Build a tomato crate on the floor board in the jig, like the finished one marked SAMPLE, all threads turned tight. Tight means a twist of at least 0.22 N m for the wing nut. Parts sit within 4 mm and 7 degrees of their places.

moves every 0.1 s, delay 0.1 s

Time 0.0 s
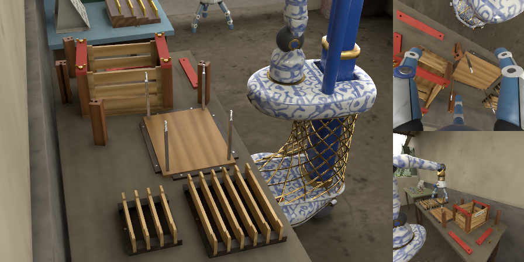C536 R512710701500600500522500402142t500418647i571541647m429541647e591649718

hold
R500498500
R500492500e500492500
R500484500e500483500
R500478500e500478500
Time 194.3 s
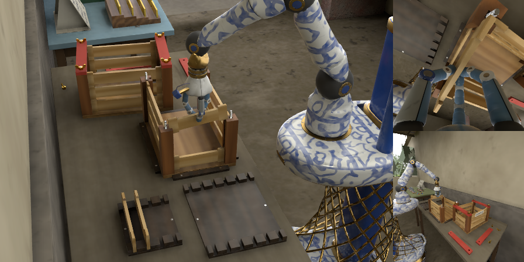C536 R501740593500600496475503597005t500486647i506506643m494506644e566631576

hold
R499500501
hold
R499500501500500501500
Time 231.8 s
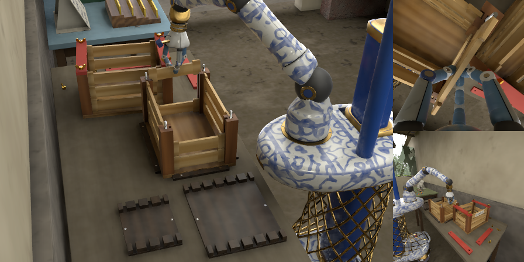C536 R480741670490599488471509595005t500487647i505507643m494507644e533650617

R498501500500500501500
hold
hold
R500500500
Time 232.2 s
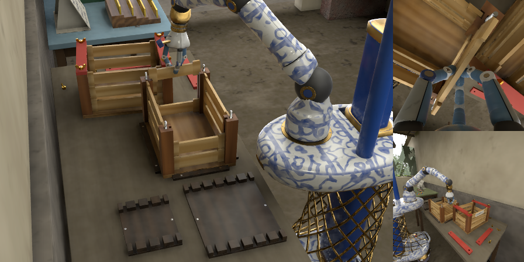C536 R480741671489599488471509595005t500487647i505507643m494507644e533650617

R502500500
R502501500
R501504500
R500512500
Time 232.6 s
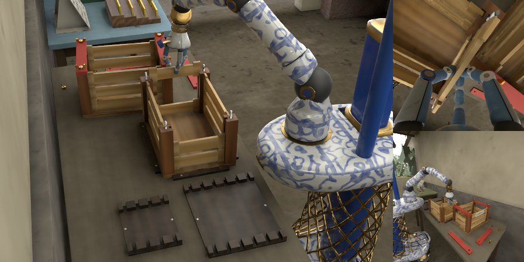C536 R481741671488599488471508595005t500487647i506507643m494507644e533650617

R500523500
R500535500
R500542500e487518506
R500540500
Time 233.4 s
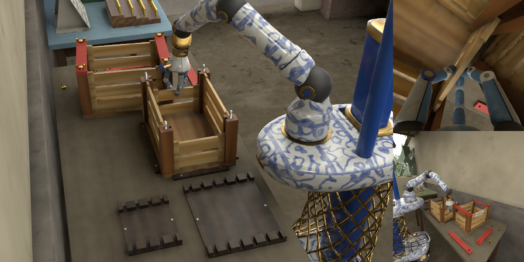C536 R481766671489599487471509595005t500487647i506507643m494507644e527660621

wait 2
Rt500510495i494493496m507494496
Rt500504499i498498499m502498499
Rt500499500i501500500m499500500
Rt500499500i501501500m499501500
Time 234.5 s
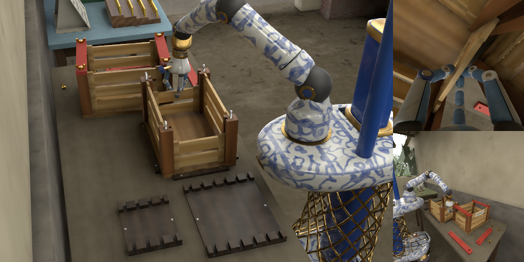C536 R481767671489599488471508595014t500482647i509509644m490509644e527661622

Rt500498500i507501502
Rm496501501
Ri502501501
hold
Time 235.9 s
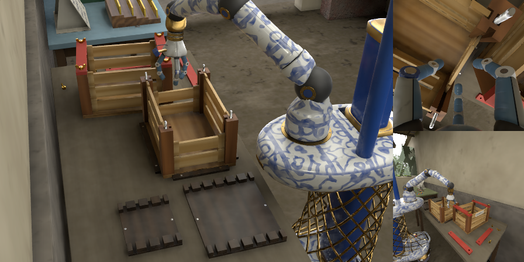C536 R478746667495598481476517596065t500459647i535520646m465520646e528656619

R491459488491505492500
R494470491493503494500
R496480494495502496500
R498490497
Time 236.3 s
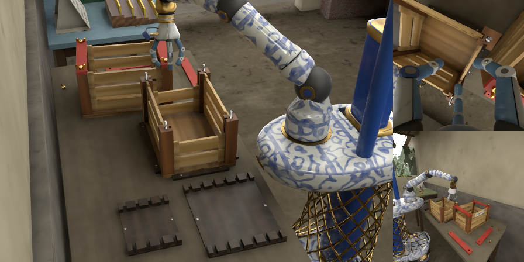C536 R475730662503596471485530594066t500459647i535520646m465520646e527659620

R500497499499501499500
hold
R500500500
hold
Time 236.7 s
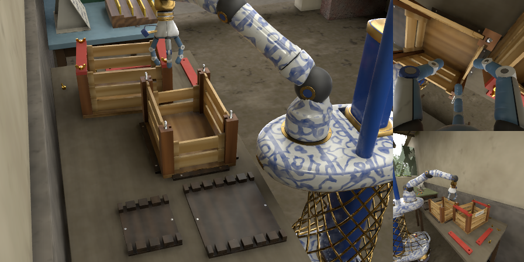C536 R475729662504595469487531594066t500459647i535520646m465520646e527660621

B500497500
B499493500
B499488500
B499484500
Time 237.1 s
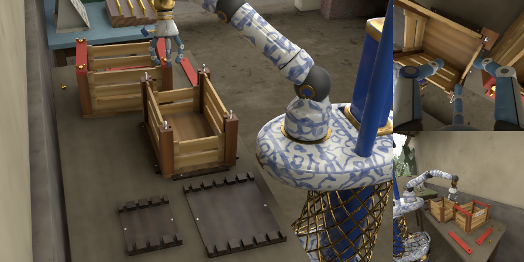C536 R474729664504595469486531594066t500459647i535520646m465520646e527660623

B498479500
B497474501
B497469501
B497466500
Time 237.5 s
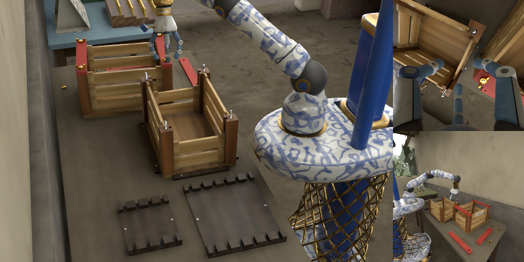C536 R473729673504595469486531594066t500459647i535520646m465520646e525660631

B497462500
B497459501
B496456501
B496453500
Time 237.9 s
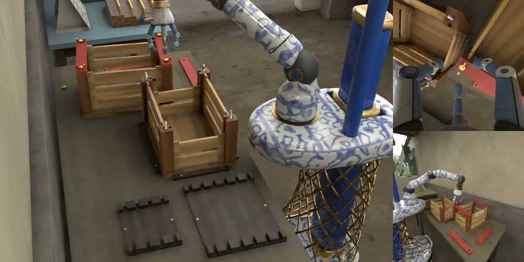C536 R469729690504595469486531594066t500459647i535520646m465520646e522660647

B496451500
B495449501
B495448501
B495448501
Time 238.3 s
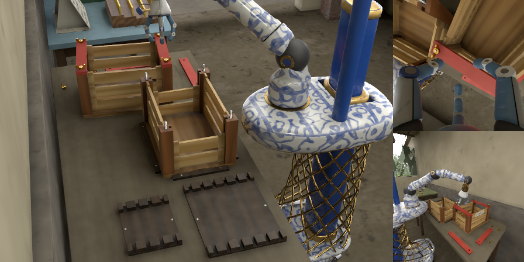C536 R465729711505595469486531594066t500459647i535520646m465520646e518660668

B495448501
B496447501
B496448500
B495450500
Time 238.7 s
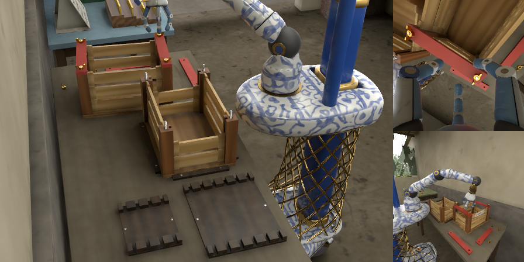C536 R461729733505595469486531594066t500459647i535520646m465520646e514660690

B495451501
B496453501
B496456501
B496459500
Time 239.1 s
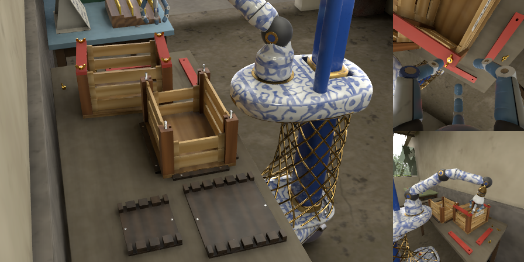C536 R457729753505595469486531594066t500459647i535520646m465520646e510660711

B497463500
B497466500
B497470501
B498475501
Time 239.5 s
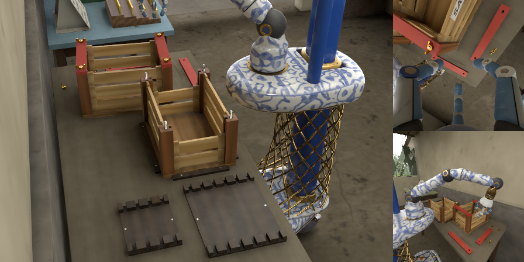C536 R454729769505595469486531594066t500459647i535520646m465520646e507660727

B499479500
B499484500
B499489500
B499494500
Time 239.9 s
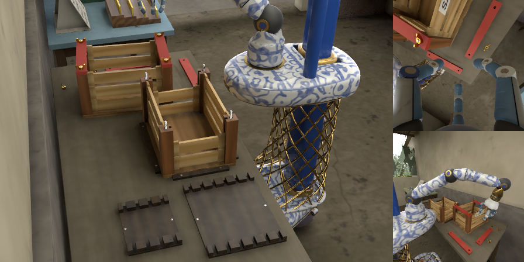C536 R452729777505595469486531594066t500459647i535520646m465520646e505660736

hold
hold
hold
R496506498500506500500
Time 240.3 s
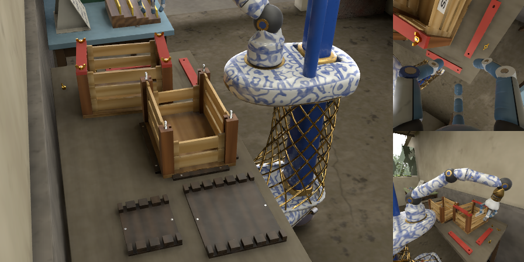C536 R452729777505595469485531594066t500459647i535520646m465520646e505660738

R490514497500513500500
R483524494500521500500
R478532492500528500500
R475537491500532501500
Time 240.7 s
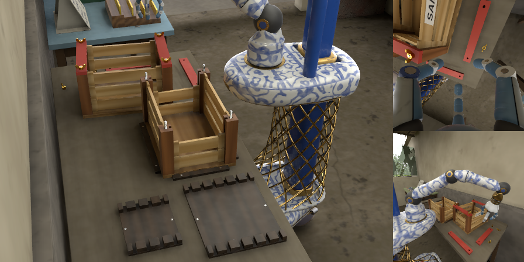C536 R447737775498595469508531595066t500459647i535520646m465520646e503662737

R473539490500535501500
R472540489500536501500
R472540489501536501500
R472541489501537501500
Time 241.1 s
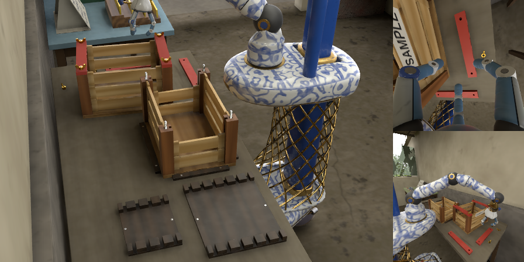C536 R435754771483595473554532578066t500459647i535520646m465520646e499665733

R472540489501537501500
R474538489500534501500
R477534490500530501500
R482525493501523501500
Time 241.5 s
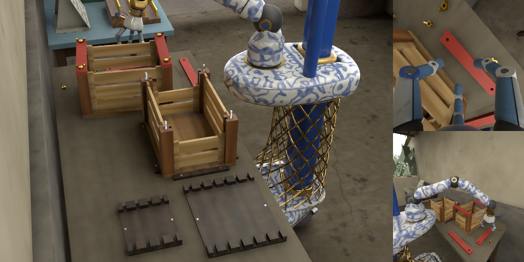C536 R423771767472595485586531541066t500459647i535520646m465520646e493672726

R487516495501515501500
R494508497501508501500
R498502499
hold
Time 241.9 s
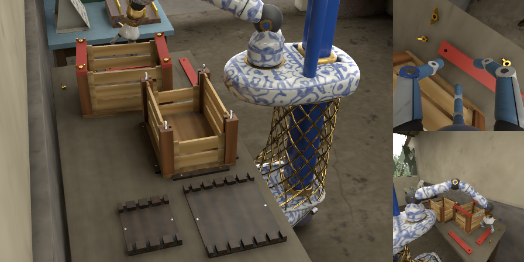C536 R419777766470595492592531524066t500459647i535520646m465520646e489677722

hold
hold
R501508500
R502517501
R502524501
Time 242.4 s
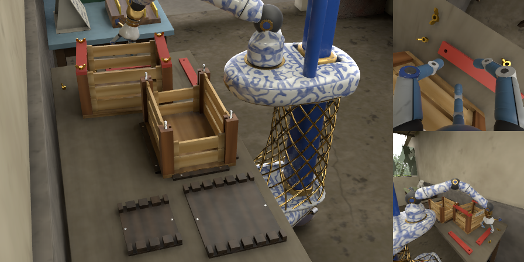C536 R419778766469595492592532524066t500459647i535520646m465520646e489677722

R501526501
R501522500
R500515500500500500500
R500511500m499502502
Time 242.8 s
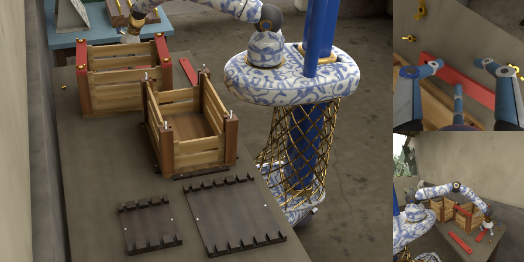C536 R419787766469595492592532524065t500459647i535520646m465518645e488683724

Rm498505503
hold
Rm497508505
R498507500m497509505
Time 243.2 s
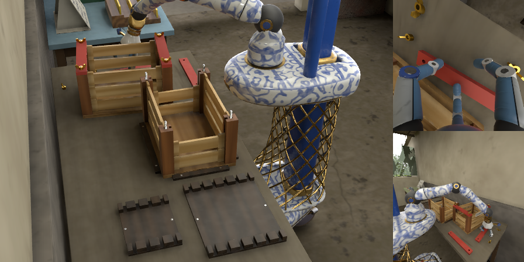C536 R420788766470595491592531524063t500459647i535520646m466516643e488684724

R498501500m496510505
R498495500m496511505
R499485500m495511504
R500476499e502484491
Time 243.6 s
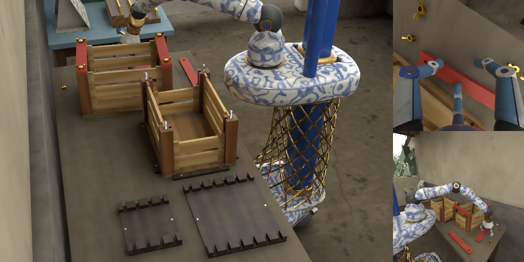C536 R419787766470595491592531524065t500459647i535520646m465520647e488683724

R500478500501500501500m500499499
R498487501501500501500m502494497
R499494501
R500498500
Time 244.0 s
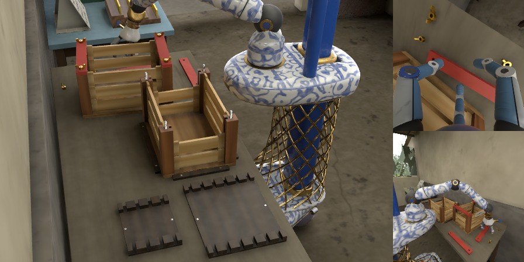C536 R419779766469595492592532524068t500459647i535520646m463524648e489678722

hold
hold
hold
R504498492500498500500
R507497484500495500500
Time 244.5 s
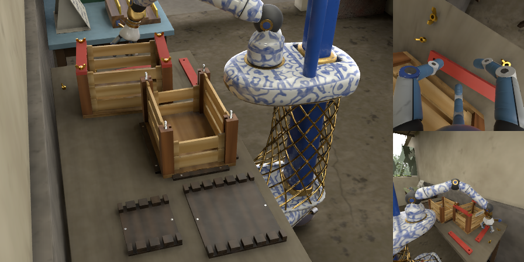C536 R419778766469595492592532525066t500459647i535520646m464521647e489677721

R507496482500494500500
R507497484500495499500
R504497491
hold
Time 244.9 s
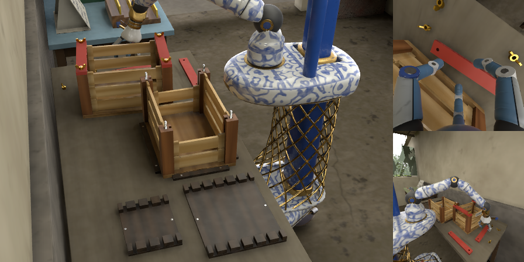C536 R422777759470595491590532531066t500459647i535520646m464521647e490672718

hold
R500500500
hold
hold
hold
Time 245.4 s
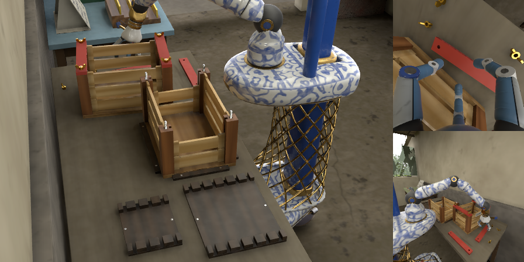C536 R422777758470595490590531532066t500459647i535520646m464521647e490672717

R500508500499499500500
R501517500
R501524500
R500526500
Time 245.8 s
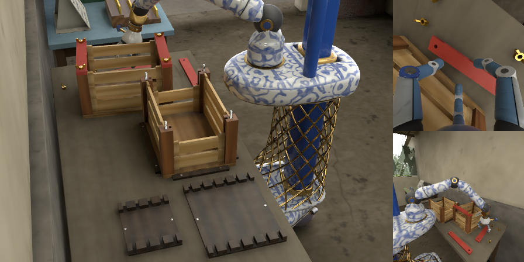C536 R423782758470595489589531532066t500459647i535520646m464521647e490674719

R500523500
R500516500
R500508500
hold
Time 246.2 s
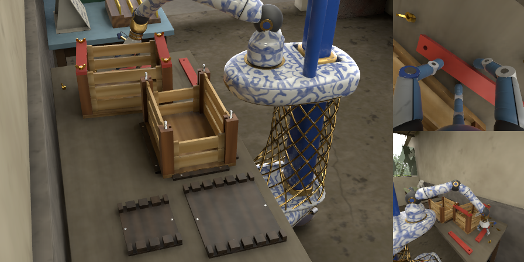C536 R423790758470595489589531532066t500459647i535520646m464521647e488680721

Rm501500500
hold
Rt500503500i498499500m503499500
Rt500508500i493496500m507496500
Rt500512500i490495500m510494500
Rt500512500i490495500m510494500
Rt500512500i490494500m510494500
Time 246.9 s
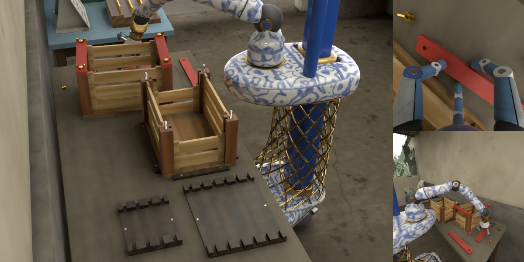C536 R423790758470595489589531532052t500467647i530517646m470517646e488680721

Rt500505500i496498500m504498500
Rt500505500i501501500m499502500
Rt500502499i494498498m506498498
Rt500506497i488494495m513495495
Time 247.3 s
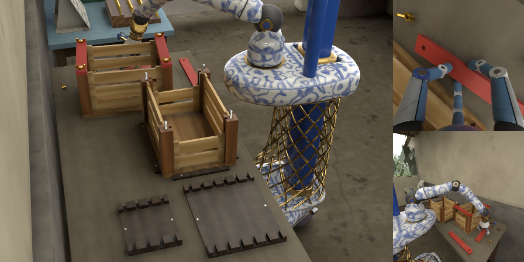C536 R423790758470595489589532532039t500478647i527514647m473514647e488680721

Rt500510495i482491492m519491492
Rt500509496i481491492m519491492
hold
hold
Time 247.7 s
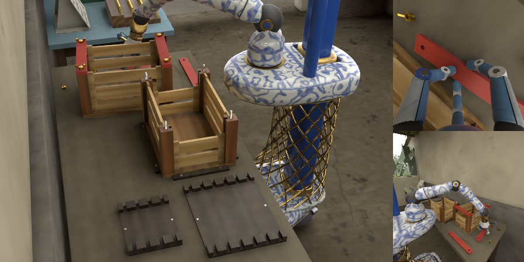C536 R423790758470595489589532532030t500486643i525510646m475510646e488680721

Ri482494493m518494493
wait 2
R500489500
R501475500
R501459499
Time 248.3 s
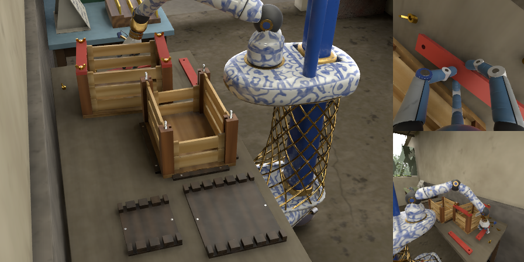C536 R423787759470595489589532532028t500488642i525509646m475508646e488679721

R500446499
R500438500
R501435500
R501434500
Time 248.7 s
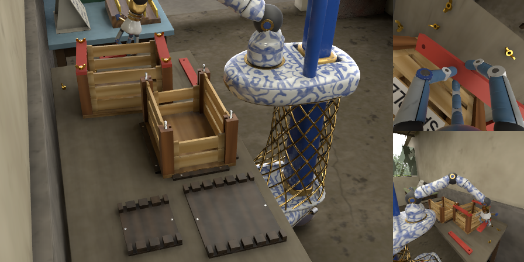C536 R423764758470595489589532532028t500488642i525508646m475508646e493666717

R501434500
R501434497500500499500e514478489
R504438492500498499500
R512453475500487499500
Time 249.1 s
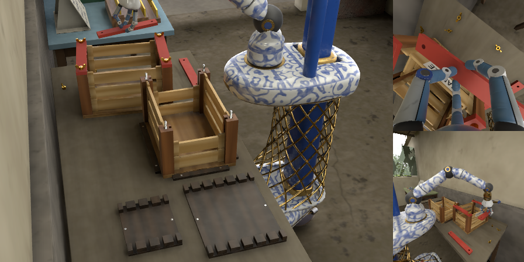C536 R423736757470595490589532532028t500488642i525508646m475508646e500654712

R521472459500476499500
R526487448500470500500
R528495443500468500500
R528499442499468499500
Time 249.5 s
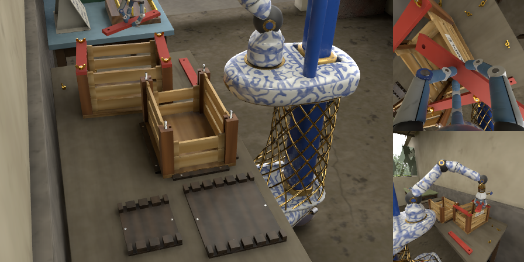C536 R432725739475595480572532561027t500488642i525508646m475508646e509643706

R528500441499468499500
R528500441500467499500
R529499441500468499500
R528500441500468499500
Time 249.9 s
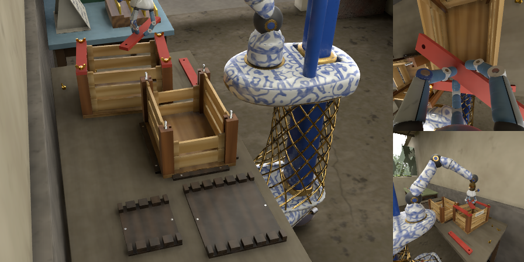C536 R445725714487595472536531588027t500488642i525508646m475508646e520634700

R528500441500468499500
R528500441500468499500
R528500441500468499500
R528500440499468499500
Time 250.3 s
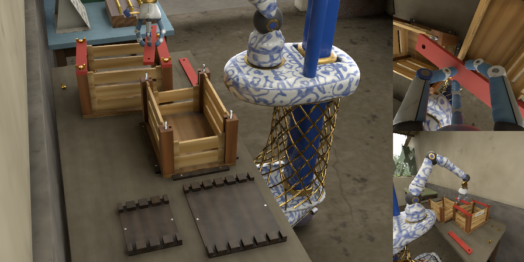C536 R457726688502595469493531595027t500488642i525508646m475508646e528630695

R529500440499468499500
R528499441500468499500
R528499441500468499500
R528500441500469499500
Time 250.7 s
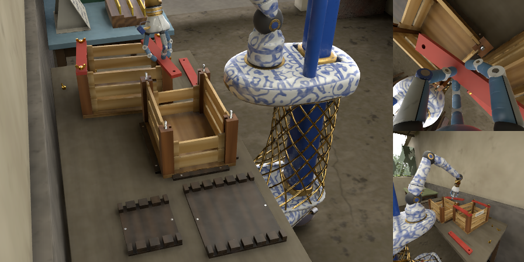C536 R470725663516595474450531581027t500488642i525508646m475508646e532629689

R529500440499469500500
R529500440499469500500
R528499441500469499500
R528499441500469499500
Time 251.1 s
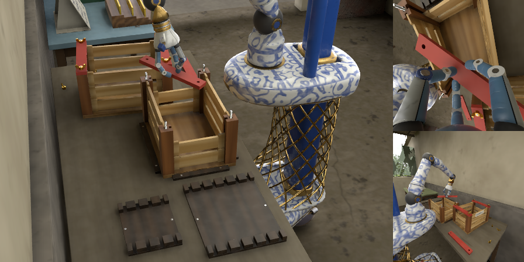C536 R483726637527595484419531549027t500488642i525508646m475508646e532630681

R529500441499469500500
R529500441499469500500
R529501442499469500500
R527504445500471500500
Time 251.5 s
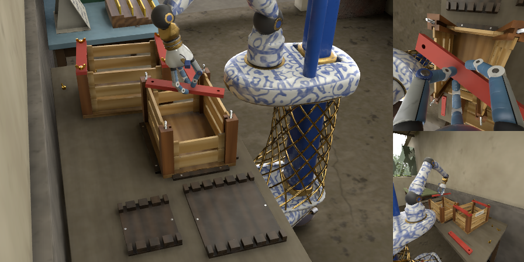C536 R495725612531595499405531507027t500488642i525508646m475508646e530636668

R524506451500474500500
R517511467499483500500
R509514483499492500500
R503510495499497500500
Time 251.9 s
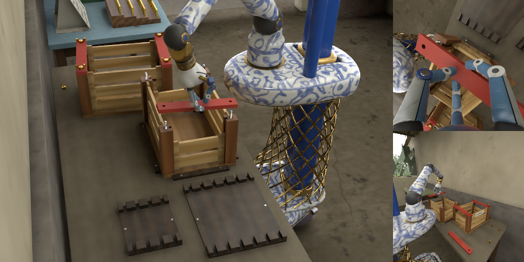C536 R504729595530595509408531476027t500488642i525508646m475508646e529645654

hold
hold
hold
R499499500
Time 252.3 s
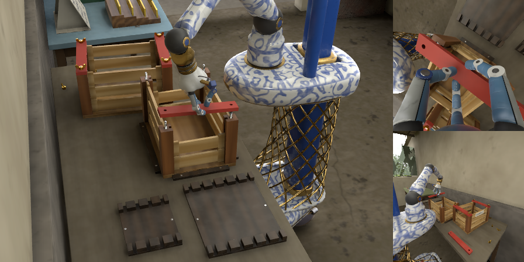C536 R504731594530595509408531475027t500488642i525508646m475508646e528646653

hold
hold
hold
R500501500500500499500
R500503499501500497500
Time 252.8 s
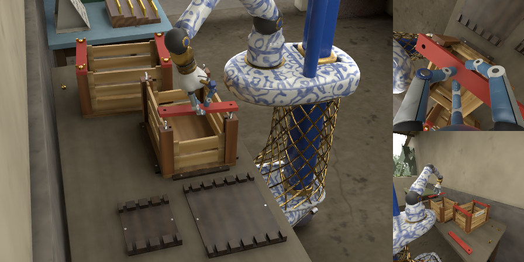C536 R504731594530595509408531475027t500488642i525508646m475508646e528646653

R500505499501500496500
R500506499501500497500
R500505499501501497500
R500505499501501497500
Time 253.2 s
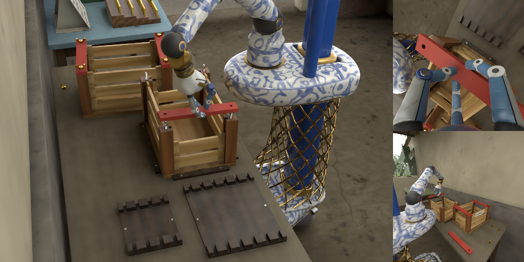C536 R504733593535593510410536476027t500488642i525508646m475508646e526649651

R499505499501500497500
R500505500
R500505500
R500505500
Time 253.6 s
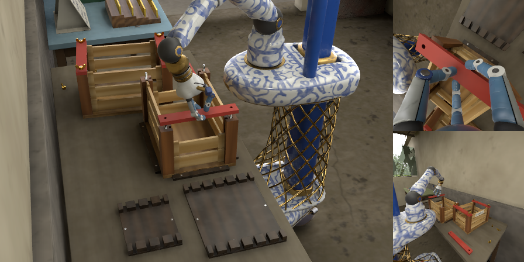C536 R504736593538592511411540476027t500488642i525508646m475508646e524652650

R500506500
R500506500
R500505500
R500505500
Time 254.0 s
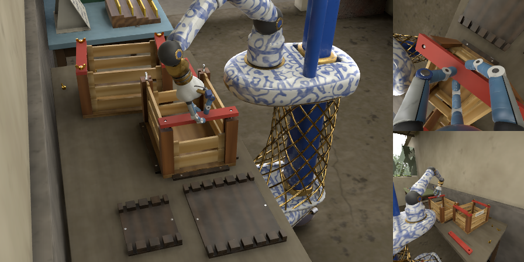C536 R504738593538592511411539476027t500488642i525508646m475508646e524653649

R500505500
R500505501
R500505501
R500505500
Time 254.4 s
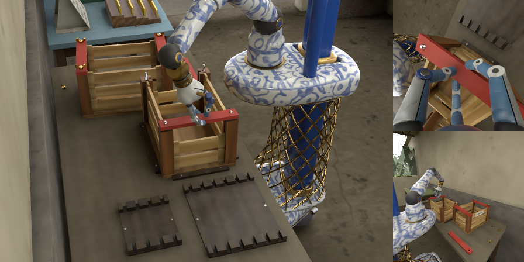C536 R504741593538592511411540476027t500488642i525508646m475508646e523654649

R500504500
hold
hold
Rt500498500i485495494m515495494
Rt500488503i495501498m505501498
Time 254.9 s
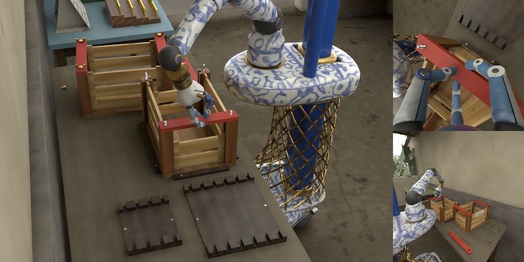C536 R504742593538592511411539476027t500488642i525508646m475508646e523654649

R500500500t500477505i506507501m494507501
Rt500477504i510509501m492512501
Rt500485502i510510501m490510501
Ri505507500m495507500
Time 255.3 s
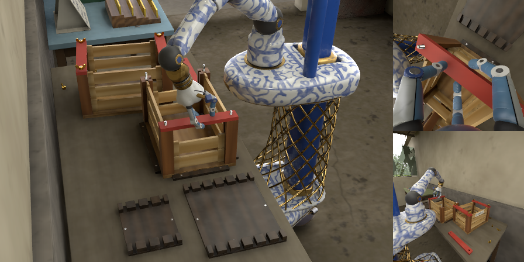C536 R504742593538592511411539476054t500465646i532514646m469516647e523654649

Ri501504500m498502500
Ri499501500m501501500
Ri499500500
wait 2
R500488500t500498500i501501500m498501500
R500477503500502500500
